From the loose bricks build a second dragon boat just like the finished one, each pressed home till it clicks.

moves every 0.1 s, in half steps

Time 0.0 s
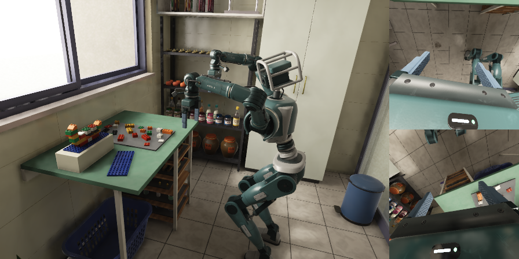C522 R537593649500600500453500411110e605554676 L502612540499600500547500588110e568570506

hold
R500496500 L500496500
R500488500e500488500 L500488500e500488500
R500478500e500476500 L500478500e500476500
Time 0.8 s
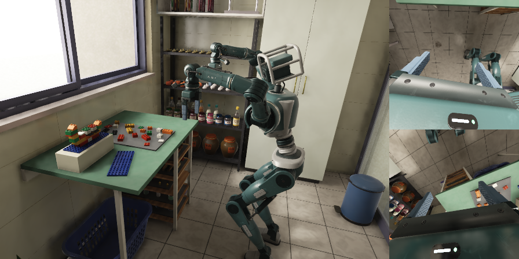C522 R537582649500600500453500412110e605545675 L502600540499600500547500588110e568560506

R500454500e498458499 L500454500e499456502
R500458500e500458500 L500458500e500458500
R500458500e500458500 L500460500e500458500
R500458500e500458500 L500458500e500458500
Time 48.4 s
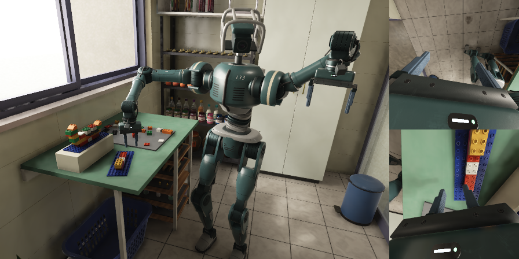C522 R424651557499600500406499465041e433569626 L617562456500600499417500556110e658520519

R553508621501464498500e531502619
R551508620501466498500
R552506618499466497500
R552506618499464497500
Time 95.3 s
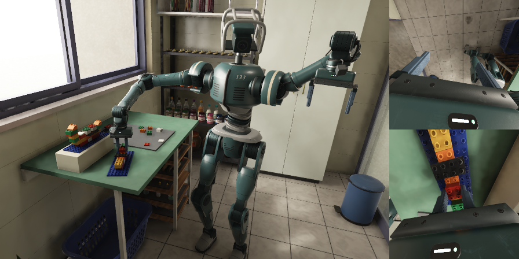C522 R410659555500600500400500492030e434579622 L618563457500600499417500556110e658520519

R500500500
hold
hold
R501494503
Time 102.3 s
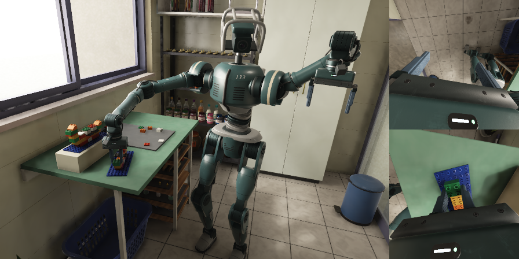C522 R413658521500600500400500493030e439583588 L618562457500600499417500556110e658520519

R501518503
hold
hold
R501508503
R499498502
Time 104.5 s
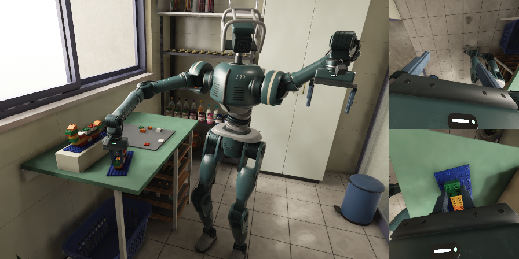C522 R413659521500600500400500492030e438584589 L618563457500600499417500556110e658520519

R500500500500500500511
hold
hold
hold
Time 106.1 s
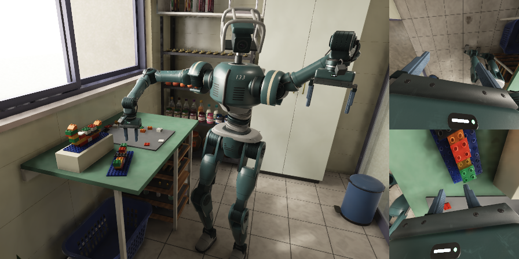C522 R419651575499600500401499510044e437574641 L617562456500600499417500556110e658520519

R534506618500512500500
R536506618500512500500
R540506615501512498500e559470592
R543506615501512498500e569470586
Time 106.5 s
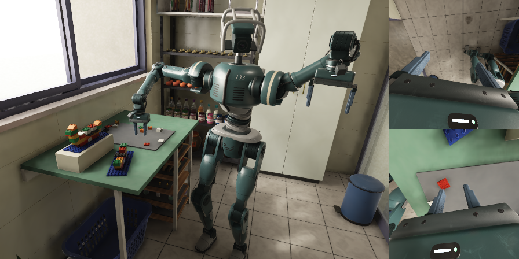C522 R427653600499600500402499519044e449567662 L617563456500600499417500556110e658520519

R544506613499512497500e575466578
R546506614500512500500e580460569
R546506614500512500500e587460564
R546506614500512500500e591464555
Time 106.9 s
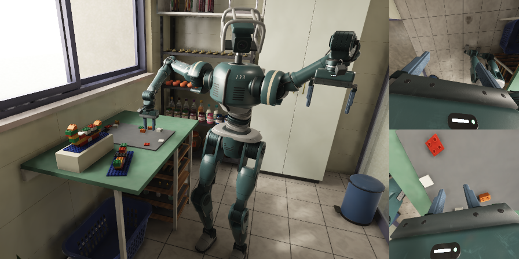C522 R437654625500600500404500528044e466559677 L617563456500600499417500556110e658520519

R544506613501512498500e588464544
R545510611501512498500e584464535
R541516606500512500500e574470524
R532524582500510500500e549484516
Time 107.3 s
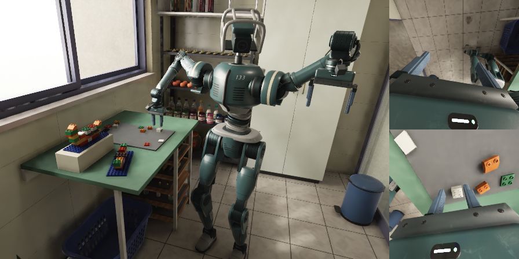C522 R446657648500600500407500536044e484552685 L617563456500600499417500556110e658520519

R520530552
R509522524
R503508507
hold
R500500500
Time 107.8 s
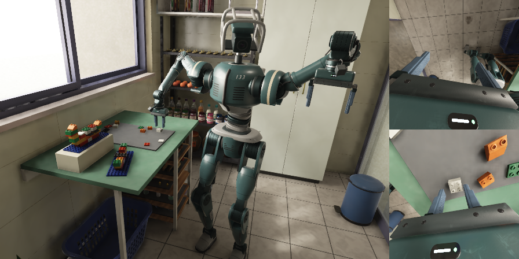C522 R448661653500600500407500537044e487552686 L617563456500600499417500556110e658520519

R499502502
R495514501500502500500
R493524500
R495530501500502500500
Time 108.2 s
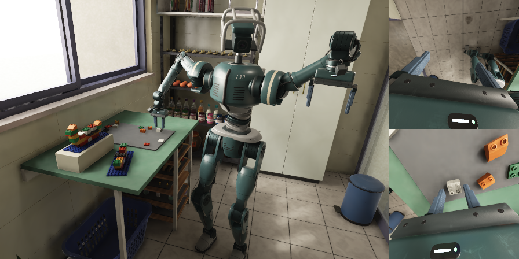C522 R447664653500600500407500538044e485553686 L617563456500600499417500556110e658520519

R499528502
R500518500
hold
hold
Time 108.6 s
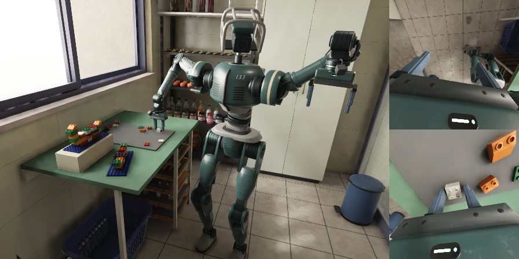C522 R447668653500600500408500538044e482555685 L617562456500600499417500556110e658520519

R500500500502500501476
hold
R500500500500500500500
hold
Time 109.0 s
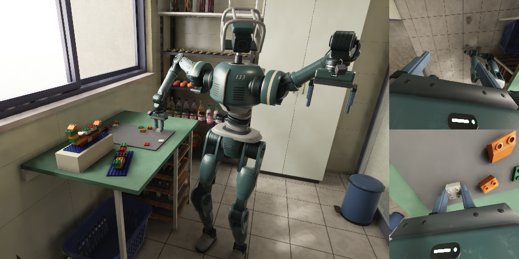C522 R447668653500600500408500538031e482555685 L617563456500600499417500556110e658520519

hold
hold
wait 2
R499470497e520486505
R496440488e534476506
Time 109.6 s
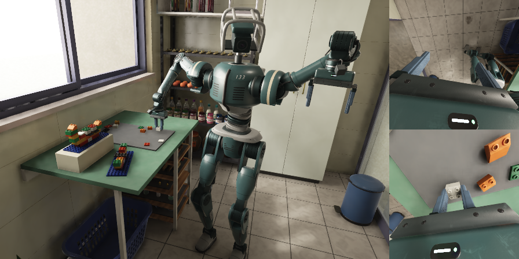C522 R446665653500600500408500538030e484554686 L617562456500600499417500556110e658520519

R485436451500494500500e507480500
R470448410498488499500e465500488
R461466383499486497500e428522475
R460482377501484498500e413538466
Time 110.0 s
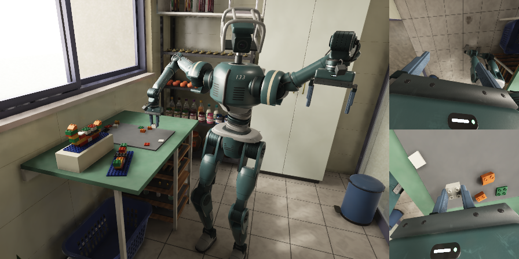C522 R440654633501600500405500531030e478554683 L617563456500600499417500556110e658520519

R458490376500484500500
R458490376499484502500
R460492377499484502500
R460490377500486500500
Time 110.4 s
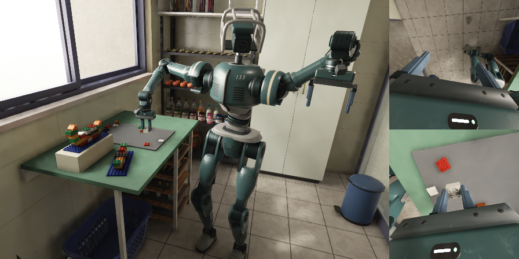C522 R433652610500600500402500521030e458562671 L617562456500600499417500556110e658520519

R460490377500486500500
R460490377500484500500
R460490377499484502500
R458490376499484502500
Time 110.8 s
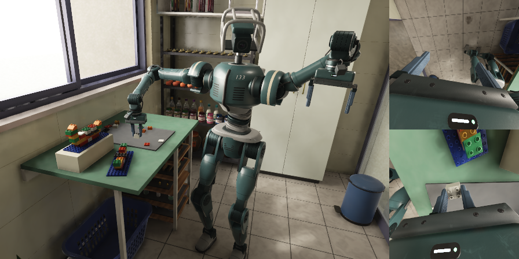C522 R423649581500600500400500508030e443570652 L617562456500600499417500556110e658520519

R458490376499484502500e451522391
R458490376499484502500
R458492376499486502500
R463500384500486500500
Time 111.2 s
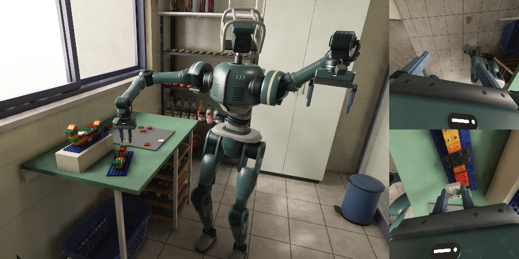C522 R414647554501600500400501497030e434575628 L617562456500600499417500556110e658520519

R469514409499488502500
R479524438499492502500
R489522472
R497514493
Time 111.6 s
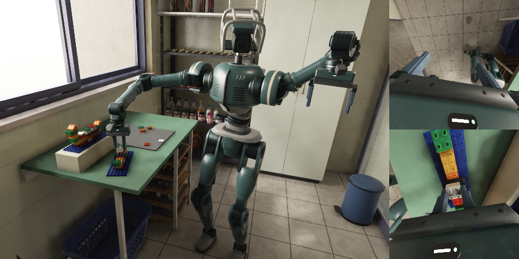C522 R411651543500600500400500493030e433578612 L617563456500600499417500556110e658520519

hold
hold
hold
R500506500
R498512499500498500500
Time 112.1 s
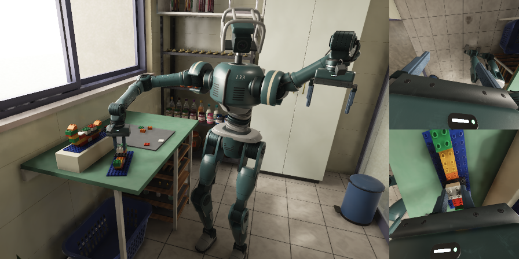C522 R411652543500600500400500493030e433579612 L617563456500600499417500556110e658520519

R498516499
R500516500
R500514500
R500512500
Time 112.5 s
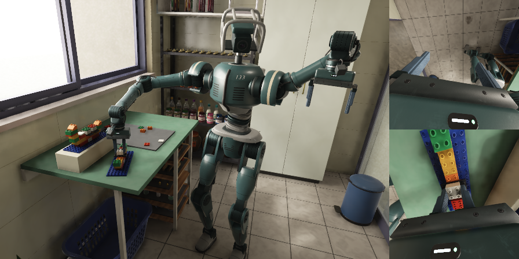C522 R411655543500600500400500492030e433580611 L617563456500600499417500556110e658520519

R500512500
R502516501
R502520501
R502526504
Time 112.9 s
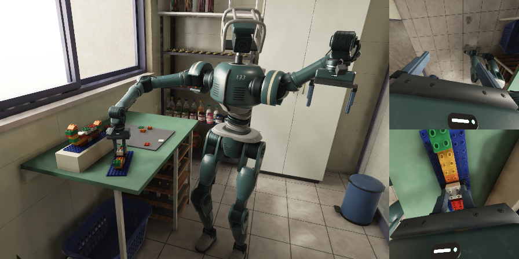C522 R411655543500600500400500492030e434580611 L618563457500600499417500556110e658520519

hold
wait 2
R501512503
R499500502
R500496500
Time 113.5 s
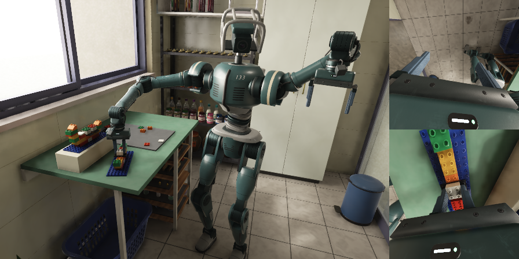C522 R410655543500600500400500492030e433580611 L617563456500600499417500556110e658520519

hold
hold
R500498500
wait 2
R500500500500502500500
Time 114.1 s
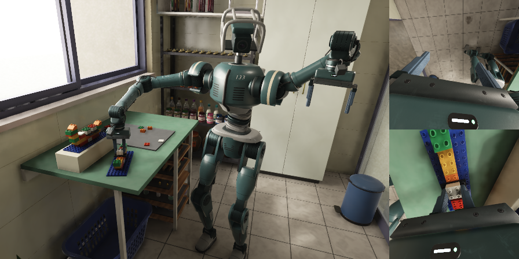C522 R411655543500600500400500492030e433580611 L617562456500600499417500556110e658520519

R500502500
R500506500
R502510501
R502512501
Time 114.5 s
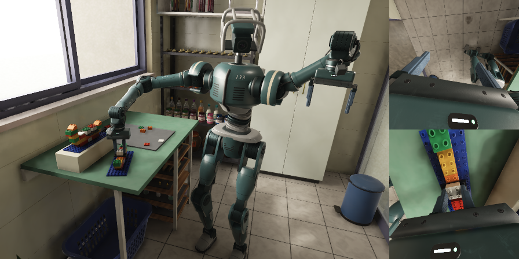C522 R411655543500600500400500493030e433580611 L617562456500600499417500556110e658520519

R502516501
R502520501
R503526502
hold
hold
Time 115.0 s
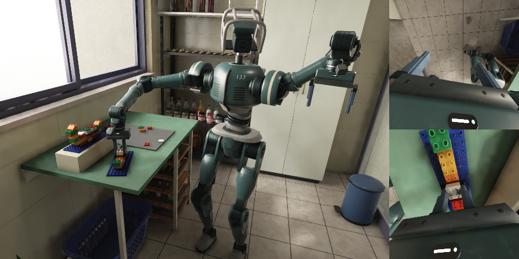C522 R411655543500600499400500493030e434581611 L618563457499600499417500556110e658520519

R501512503
R499500502
R500496500
R500496500502498501500
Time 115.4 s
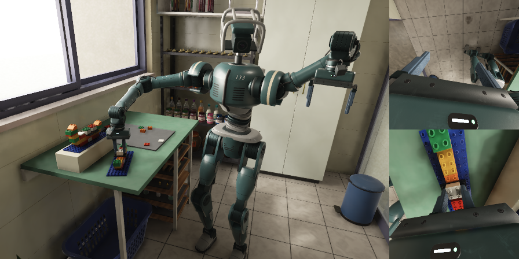C522 R410655543500600500400500493030e433580611 L617563456500600499417500556110e658520519

hold
hold
hold
hold
R501500498
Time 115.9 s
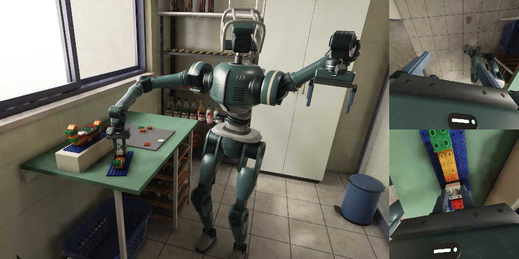C522 R411655543500600501400500492030e433580611 L617562456500600499417500556110e658520519

R501504498
R500510500
R502512501
R502514501
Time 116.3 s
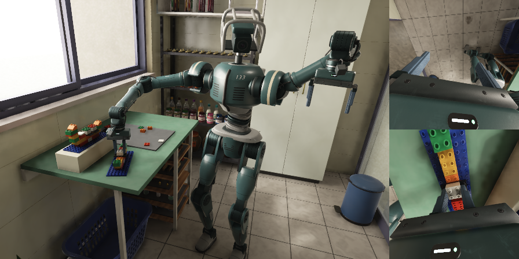C522 R411656543500600500400500492030e434581611 L618562457500600499417500556110e658520519

R502518501
R501522503
R502518504501500498500
hold
hold
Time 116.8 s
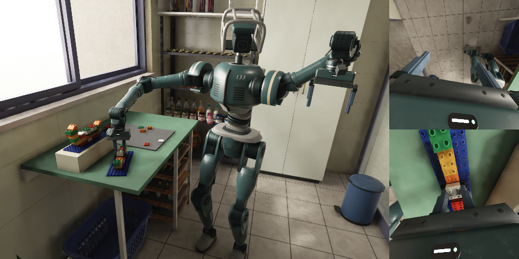C522 R411656543500600500400500492030e434581611 L618563457500600499417500556110e658520519

R501510503
R499502502500500500511
R500500500
hold
hold
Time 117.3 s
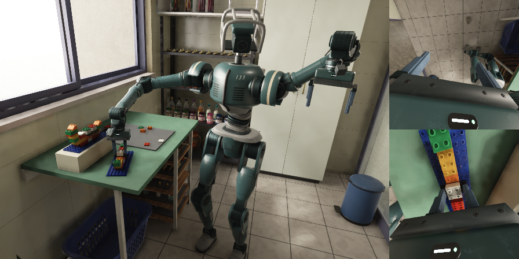C522 R411656543500600500400500492041e434581611 L617562456500600499417500556110e658520519

R501494503
R502474508
R504454521500502500500
R513460557500504500500
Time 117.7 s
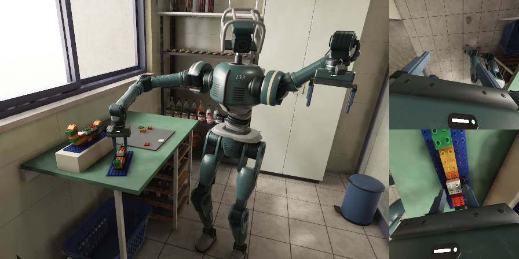C522 R411651545500600500400500492041e433579614 L617562456500600499417500556110e658520519

R524480596501506498503
R534498614501508498500
R544508613499508497500
R554514608499508497500
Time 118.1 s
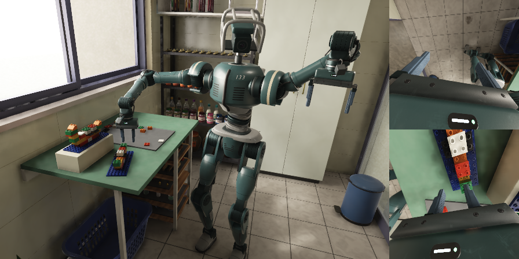C522 R416649564499600500400500497044e436575637 L617562457500600499417500556110e658520519

R563514604500508500500
R572512597500508500500
R578512596501508498500
R581514594501508498500
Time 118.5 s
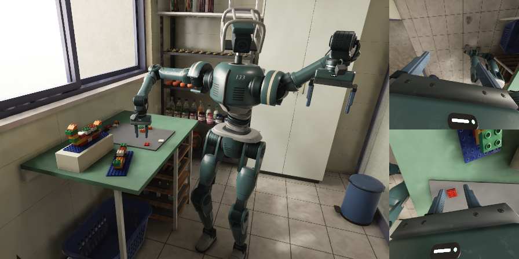C522 R432652588499600500400499503044e445569656 L617562456500600499417500556110e658520519

R582514589501508498500e554472573
R584516586501508498500e557472565
R578520580501506498500e552470553
R561530562501504498500e534478532
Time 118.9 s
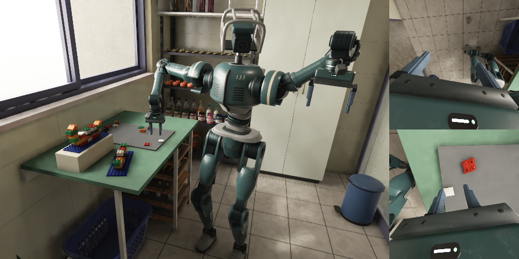C522 R448655605499600500400499508044e457562670 L617562456500600499417500556110e658520519

R537534539e513492510
R517522518500502500500
hold
hold
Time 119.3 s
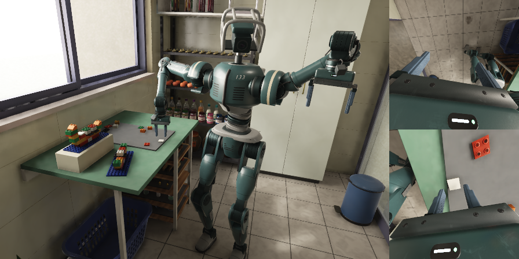C522 R454661612500600500401500510044e459561672 L617562456500600499417500556110e658520519

hold
R497518498500502500500
R498534496
R498538499501502498500
